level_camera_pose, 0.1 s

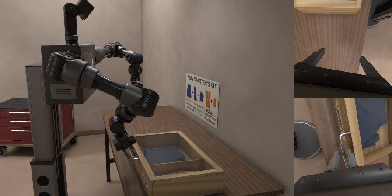R -90 608 1334, 32 91 26, 90 -37 22, 26. L -81 414 1816, 1 100 0, -100 1 -3, 110. Base. Camera 717, 0 22 98, 100 1 0
R477652584532591526590463522026 L480604704501600500400501497110 B500500500

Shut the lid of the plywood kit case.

R475644581
